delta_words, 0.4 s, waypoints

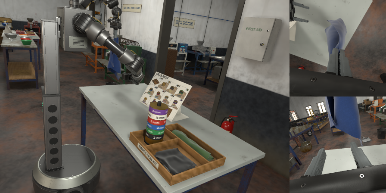R -150 439 1735, -67 5 74, 74 0 67, 56. L -249 148 1893, 0 100 0, -69 0 73, 3. Base. Camera 654, 4 34 94, 99 -12 0

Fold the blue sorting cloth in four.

R left 2 down 3 away 6 tipaway 2 tipleft 2 L left 1 up 1 cw 2 close 3 B500500500
